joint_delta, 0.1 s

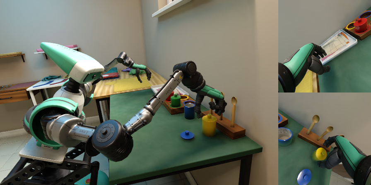R joints 116 47 -59 77 66 -85 24, 732 -289 874, 0 1 -100, 100 1 0, 65, tips 15 7 124, 23 87 125, 6 87 125, -10 40 66, -22 39 59. L joints 126 77 -68 120 76 -78 40, 587 284 902, 18 -1 -98, -98 5 -18, 41, tips 14 -19 124, 21 -75 125, 4 -75 126, -13 -75 122, -28 -77 109. Torso joints 32. Base. Camera 397 -838 1189, 12 94 -31, 98 -16 -11

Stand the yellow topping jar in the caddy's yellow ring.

R497501500501499503501500t500500500i500500500m500500500r500500500l500500500 L500500500500500500500501t500500500i500500500m500501500r500500500l500501500 B500500500
